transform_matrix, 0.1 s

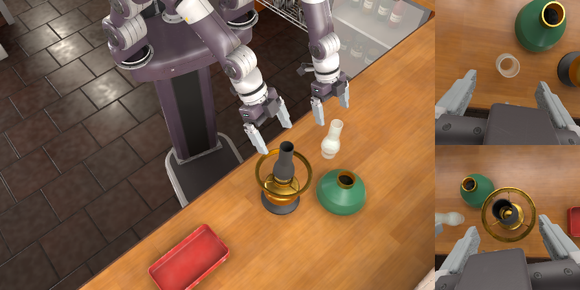R 562 45 1210, 45 21 -87, 42 -91 0, 94. L 494 288 1096, 33 7 -94, 22 -98 0, 94. Base. Camera 1054 -275 2021, -54 18 -82, 41 91 -7
right matrix: 0.787 0.421 0.450 0.562 0.367 -0.907 0.207 0.045 0.495 0.002 -0.869 1.210; gripper: 0.094
left matrix: 0.917 0.219 0.334 0.494 0.206 -0.976 0.075 0.288 0.342 0.000 -0.940 1.096; gripper: 0.094
base: 0.000 0.000 0.000

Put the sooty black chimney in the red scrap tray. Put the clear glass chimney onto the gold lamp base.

right matrix: 0.786 0.425 0.449 0.568 0.371 -0.905 0.209 0.048 0.495 0.002 -0.869 1.200
left matrix: 0.917 0.219 0.333 0.498 0.206 -0.976 0.075 0.288 0.342 0.000 -0.940 1.085
